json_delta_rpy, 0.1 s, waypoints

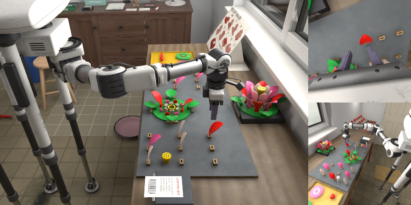R 815 -137 121, 1 1 -100, -6 -100 -1, 48. Base. Camera 628 -945 733, -4 82 -57, 100 3 -3

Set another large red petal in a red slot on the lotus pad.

{"arm": {"position": {"x": 16.8, "y": -24.6, "z": -8.7}, "rotation": {"roll": -0.6, "pitch": 0.0, "yaw": 3.2}}, "base": {"forward": 0.0, "left": 0.5, "turn_left": 0.0}}
